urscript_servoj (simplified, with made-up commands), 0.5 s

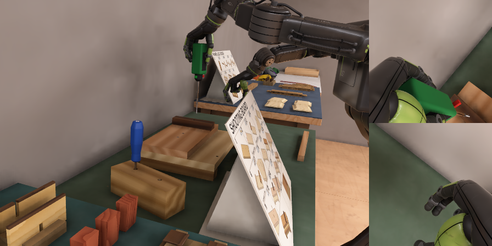R joints 81 87 -94 121 50 -57 60, 432 -398 140, 0 -1 -100, 98 -21 0, 47, tips 15 16 124, 24 77 125, 6 78 125, -10 40 67, -21 39 60. L joints 97 -4 -76 62 70 -77 37, 565 -136 322, -4 1 -100, -87 49 4, 35, tips 15 -21 124, 20 -71 125, 4 -71 125, -12 -70 122, -28 -66 109. Torso joints 444. Base. Camera 399 1058 408, 17 -95 -26, -98 -19 7
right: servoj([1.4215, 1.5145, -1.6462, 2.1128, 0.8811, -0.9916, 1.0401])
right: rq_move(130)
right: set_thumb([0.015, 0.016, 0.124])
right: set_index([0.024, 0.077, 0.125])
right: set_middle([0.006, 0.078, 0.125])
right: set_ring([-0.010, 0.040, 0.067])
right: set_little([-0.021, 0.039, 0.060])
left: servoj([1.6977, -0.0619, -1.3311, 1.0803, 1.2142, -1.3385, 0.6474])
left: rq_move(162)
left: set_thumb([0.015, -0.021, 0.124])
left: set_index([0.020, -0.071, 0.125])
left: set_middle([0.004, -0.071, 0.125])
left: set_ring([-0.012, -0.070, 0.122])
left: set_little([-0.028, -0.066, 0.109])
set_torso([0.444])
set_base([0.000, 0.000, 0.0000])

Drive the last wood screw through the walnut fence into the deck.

right: set_thumb([0.015, 0.015, 0.124])
right: set_index([0.024, 0.078, 0.125])
right: set_middle([0.006, 0.078, 0.126])
left: servoj([1.7135, -0.0652, -1.4023, 1.0571, 1.2533, -1.2722, 0.6530])
left: rq_move(201)
left: set_thumb([0.018, -0.070, 0.101])
left: set_index([0.020, -0.042, 0.115])
left: set_middle([0.005, -0.053, 0.117])
left: set_ring([-0.012, -0.062, 0.120])
set_base([0.000, 0.000, -0.0002])
